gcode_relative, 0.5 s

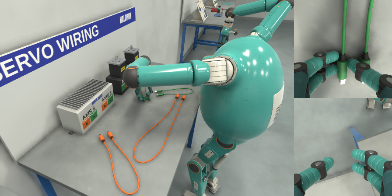R 266 -467 196, 1 1 -100, 0 100 1, 27, tips 0 -22 145, 12 21 147, -12 21 147. L 433 220 17, -2 5 -100, -60 -80 -3, 13, tips 0 15 145, 12 -14 147, -12 -15 147. Base. Camera -251 947 699, 55 -61 -57, -74 -67 0

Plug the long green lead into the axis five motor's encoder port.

T1 G91 G1 X0.0 Y0.0 Z0.0 A0.0 B0.0 C0.0 S26.5
T2 G91 G1 X0.4 Y0.5 Z-3.4 A0.2 B0.1 C0.0 S11.2
T2 M100 (index) 0.0 4.1 -0.1
